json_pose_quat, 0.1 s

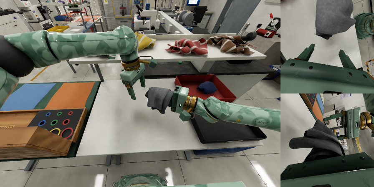R 449 -95 188, 54 82 -18, 12 14 98, 5. L 479 -12 186, -12 -18 -98, -85 53 1, 82. Base. Head -3 48. Camera 172 -4 505, 67 -3 -74, -5 -100 0
{"right": {"position": [0.449, -0.095, 0.188], "rotation": [0.177, 0.229, 0.733, 0.615], "gripper": 0.005}, "left": {"position": [0.479, -0.012, 0.186], "rotation": [0.098, 0.480, -0.870, 0.051], "gripper": 0.082}, "base": [0.000, 0.000, 0.000], "head": [-0.051, 0.836]}

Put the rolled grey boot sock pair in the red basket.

{"right": {"rotation": [0.176, 0.230, 0.733, 0.616], "gripper": 0.000}, "left": {"position": [0.480, -0.027, 0.167], "rotation": [0.082, 0.474, -0.876, 0.043]}, "head": [-0.054, 0.838]}
